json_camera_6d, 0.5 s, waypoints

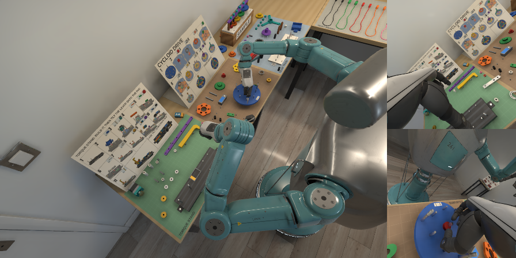R 281 -195 1050, 12 50 86, -2 86 -50, 14, tips 17 26 107, 17 67 108, 6 43 72. L 73 38 762, 13 47 87, 81 46 -37, 67, tips 15 10 124, 15 -100 125, 6 -44 74. Base. Camera 916, -13 -47 -87
{"right": {"position": [0.281, -0.195, 1.050], "rotation": [0.992, -0.047, -0.114, -0.017, 0.863, -0.505], "gripper": 0.014, "thumb": [0.017, 0.026, 0.107], "index": [0.017, 0.067, 0.108], "middle": [0.006, 0.043, 0.072]}, "left": {"position": [0.073, 0.038, 0.762], "rotation": [0.575, -0.754, 0.317, 0.807, 0.462, -0.367], "gripper": 0.067, "thumb": [0.015, 0.010, 0.124], "index": [0.015, -0.100, 0.125], "middle": [0.006, -0.044, 0.074]}, "base": [0.000, 0.000, 0.000]}

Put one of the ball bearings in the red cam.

{"right": {"position": [0.293, -0.244, 1.016], "rotation": [0.948, 0.193, -0.252, -0.291, 0.843, -0.451], "gripper": 0.013, "thumb": [0.017, 0.027, 0.106], "index": [0.017, 0.067, 0.108], "middle": [0.006, 0.043, 0.074]}, "left": {"position": [0.121, 0.005, 0.817], "rotation": [0.887, -0.448, 0.113, 0.444, 0.760, -0.474], "gripper": 0.035, "thumb": [0.015, -0.013, 0.111], "index": [0.016, -0.077, 0.108], "middle": [0.006, -0.043, 0.075]}, "base": [0.000, 0.000, 0.000]}
